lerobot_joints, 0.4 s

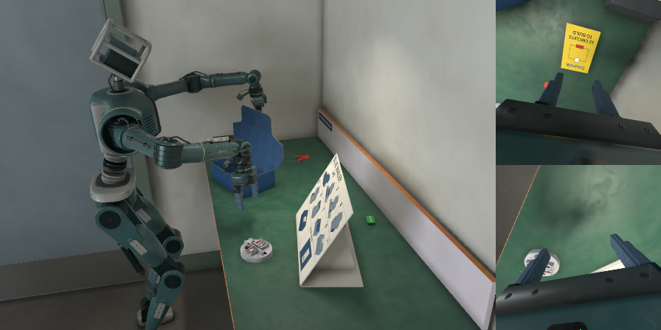R joints 96 62 -109 100 84 -75 76, 469 -349 109, 7 -8 -99, 60 80 -3, 105. L joints 91 31 -85 53 85 -90 22, 628 282 204, 9 1 -100, 0 100 1, 50. Torso joints 406. Base. Camera 289 -1830 944, 11 90 -42, 99 -15 -6
{"right_j1.pos": 95.9, "right_j2.pos": 61.9, "right_j3.pos": -109.5, "right_j4.pos": 100.0, "right_j5.pos": 83.9, "right_j6.pos": -75.3, "right_j7.pos": 76.0, "right_grip.pos": 95, "left_j1.pos": 90.8, "left_j2.pos": 31.4, "left_j3.pos": -85.0, "left_j4.pos": 53.2, "left_j5.pos": 85.1, "left_j6.pos": -90.2, "left_j7.pos": 21.8, "left_grip.pos": 46, "t1.pos": 406.1, "forward.pos": 0.0, "left.pos": 0.0, "turn_left.pos": 0.0}

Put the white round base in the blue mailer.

{"right_j1.pos": 96.2, "right_j2.pos": 71.5, "right_j3.pos": -111.7, "right_j4.pos": 96.1, "right_j5.pos": 81.0, "right_j6.pos": -73.0, "right_j7.pos": 77.1, "right_grip.pos": 95, "left_j1.pos": 90.5, "left_j2.pos": 31.4, "left_j3.pos": -85.1, "left_j4.pos": 53.5, "left_j5.pos": 85.0, "left_j6.pos": -89.9, "left_j7.pos": 22.0, "left_grip.pos": 46, "t1.pos": 409.8, "forward.pos": 0.0, "left.pos": 0.0, "turn_left.pos": 0.0}
